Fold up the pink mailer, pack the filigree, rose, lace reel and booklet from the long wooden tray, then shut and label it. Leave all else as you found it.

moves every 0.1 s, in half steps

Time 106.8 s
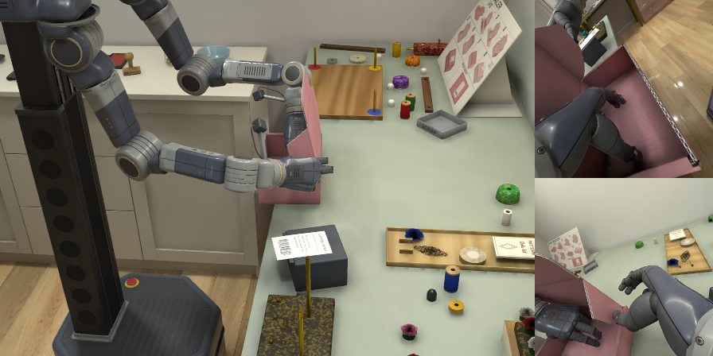C532 R516710597518548586598499481038t515523624i524575626m506576625r490540566l478539560e419701601 L509739642500600498504502600090t515507624i524401626m507402624r491459565l478460559e446697702

R497478540500518500500t500491500
R513470540500514498500
R523466539t501494501 Lm500499501
R519470537502498500500t501504501i500494500m500495500
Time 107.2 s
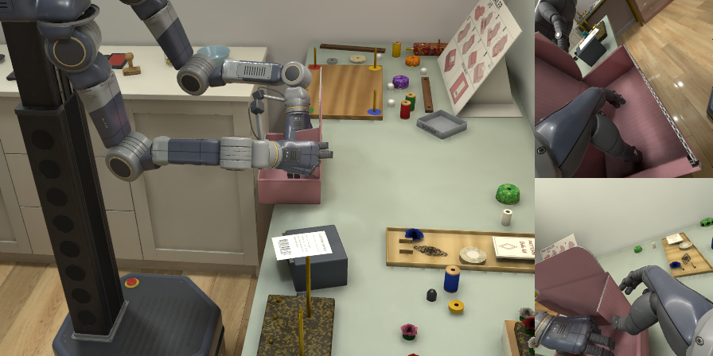C532 R518705605527547584596498471046t513515624i524575626m506576625r490540566l478539560e413703604 L509739642500600498504502600090t515507624i524401626m507402624r491459565l478460559e446697702

R509478536502492500500i500498499
R502488531500488500500i500499500m500495500
R502494527500486500500t502507500m500501500
R507498521500486500500t502506500
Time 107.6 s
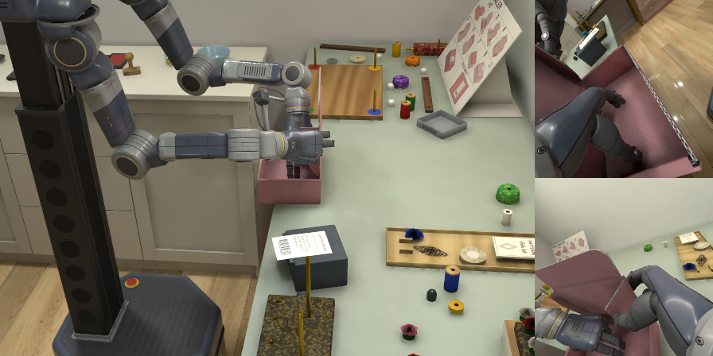C532 R519701612519547586598499480037t513522625i524573626m506573626r490540566l478539560e416702604 L509739642500600498504502600090t515507624i524401626m507402624r491459565l478460559e446697702

R510500519500486500500t503506499i500497499m500496499
R508500517500486500500t503506499i499496499r500500498l501501499
R506500513500490500500t502505499i499495499m500493499r500500497l501501498e524492505
R507498509500492500500t502505499i500496500
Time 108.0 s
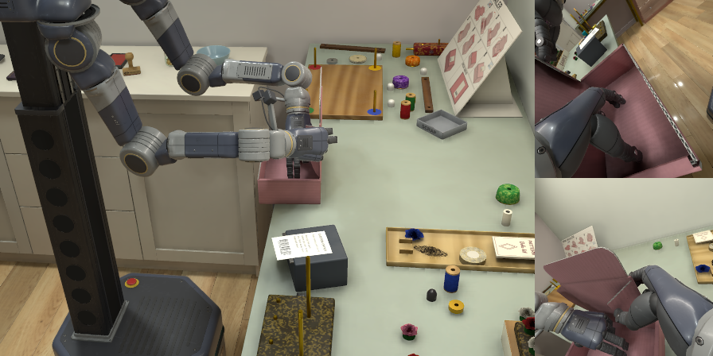C532 R520701615511547588599498489027t513527624i523570625m506569625r490540564l479540558e421701604 L509739642500600498504502600090t515507624i524401626m507402624r491459565l478460559e446697702

R505498509500494500500t502506499i500496500r500500498l500500498
R505500507500496500500t502507499i500496500m500496500r500501498l500500498
Rt502508498i500496499m500496499
R503500508t502509498i500495499m500495499r500501499
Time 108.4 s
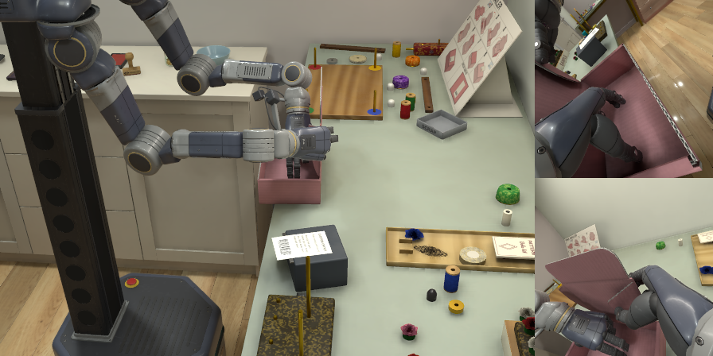C532 R521701615509547588600498491021t514530623i523566625m506566624r490541562l479540556e424700604 L509739642500600498504502600090t515507624i524401626m507402624r491459565l478460559e446697702

R503500506t502510498i500494499m500494499r500500499l500500499
R503498506m500494499
R503498506t501509498i499494499m500494499r499500499l500501499
R503500504t501510497i499494499m500494498l500501499
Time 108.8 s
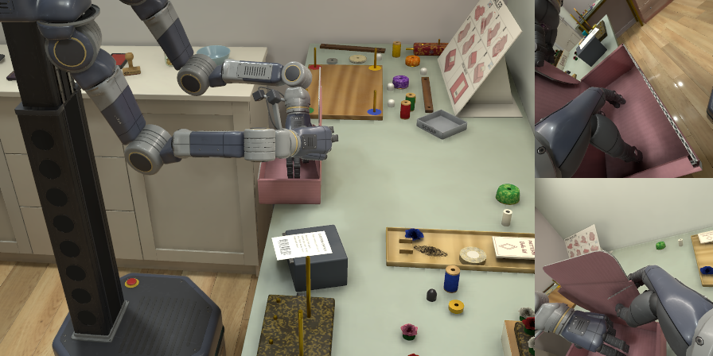C532 R522701615509547588600498491011t515536623i523562624m506561624r490541560l478540555e424699604 L509739642500600498504502600090t515507624i524401626m507402624r491459565l478460559e446697702

R503500504t500511496i499493498m500494498
R503498504t500511496m500494498r500501499
Rt500510497i500494499m500494499l501500499
Rt500511496m499494498
Rt501513495i499493498m499493498r500500499
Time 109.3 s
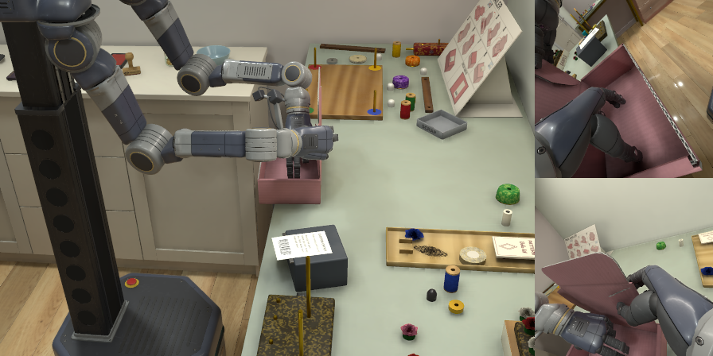C532 R522701615509547588600498491004t514539622i523558624m506558623r490542559l479541554e425699604 L509739642500600498504502600090t515507624i524401626m507402624r491459565l478460559e446697702

R499500504t501515494i499492497m499492497l500500499
Rt501516494
Rt501518493i499491497m500491497r500501499
Rt502519492l500501499
Rt502520492i498490497m500490496r500501499
R502500502t501510497i499495499m500495498
R504500499t499500500i500500499m499500500r500499500l500499501
R502500482t500499500i500501500m499501500r500499501
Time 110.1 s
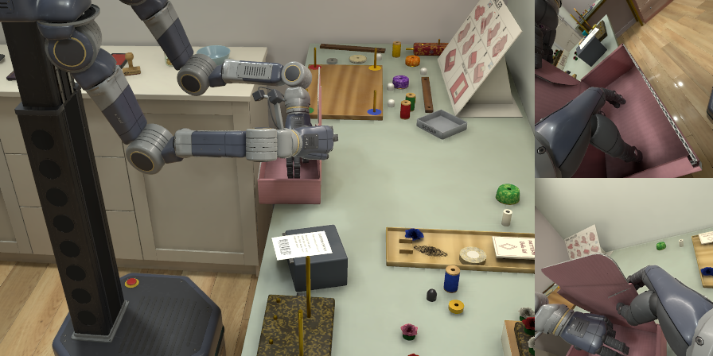C532 R523701615508547588600498491005t514538623i523558624m506557624r490542557l478541552e425699604 L509739642500600498503502600090t515507624i524401626m507402624r491459565l478460559e446697702

R494500457t500498500i500503500m500503500
R487502430t500501499i500499500m500500499
R484502411t500501499i500500499m500500499
R488482426499500494500t500494500i500506500m500506500r500500501l501500501
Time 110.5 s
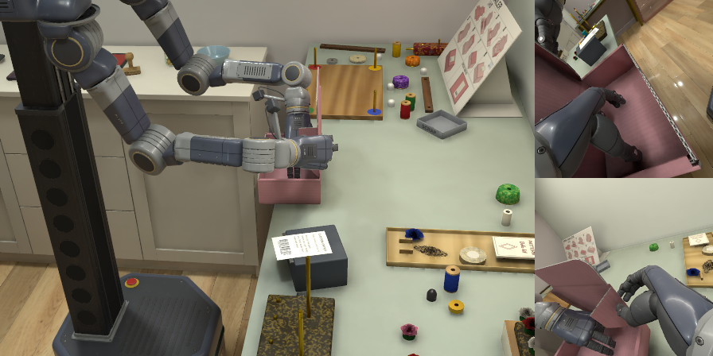C532 R521701602509547588600498491008t514537622i523559624m506559624r490542558l478540553e428698600 L509739642500600499504501600090t515506624i524401626m507401624r491459565l478460559e446697702

R499446466494502481500t501491501i500509500m500508501r500500503l501499503
R504424497492502473500t501491501i501507501m501507501r500500504
R507422511492502469500t501494501r500500504l501498503
R508432529496502469500t500503501i500498501m501496501r500499505l500499504
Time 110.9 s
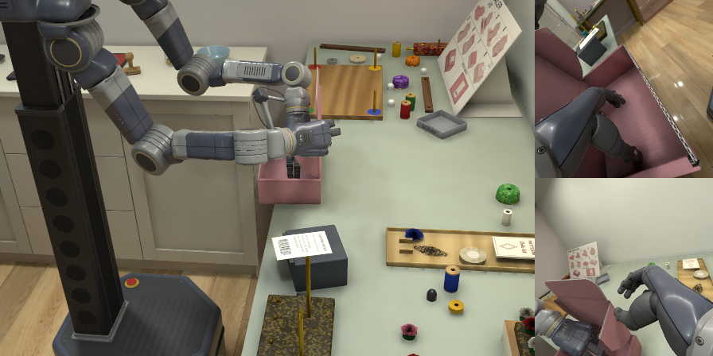C532 R521687598519549585597480490025t515527623i524567625m506567625r490541562l479539556e430697599 L509739642500600499503501600090t515507624i524401626m507401624r491459565l478460559e446697702

R507446555498502473500t500504501i500497501m500496501l500500503
R506458577497500475500i500496500m500496500
R506466588499500476500t501500500i500499500
R505480569499500478500t501508498i499495499m500495498r500500499l501500499
